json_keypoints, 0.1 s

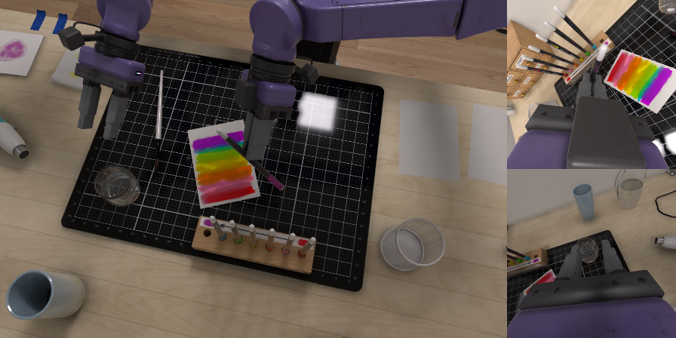R 579 -291 933, 84 -12 -53, -15 -99 0, 39. L 558 -24 926, 71 -5 -70, -57 -61 -54, 8. Base. Camera 791 46 1499, -33 -10 -94, -24 97 -2
{"right": {"points": [478.3, -276.0, 996.5, 583.3, -261.3, 932.9, 574.7, -320.1, 932.8]}, "left": {"points": [472.9, -18.1, 1010.4, 550.3, -32.4, 918.7, 566.6, -15.0, 934.2]}, "base": [0.0, 0.0, 0.000]}

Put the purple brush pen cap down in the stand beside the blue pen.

{"right": {"points": [478.2, -276.2, 996.6, 583.2, -261.4, 933.0, 574.6, -320.2, 932.9]}, "left": {"points": [484.3, -33.1, 1013.3, 567.6, -45.8, 927.2, 577.1, -30.4, 936.6]}}
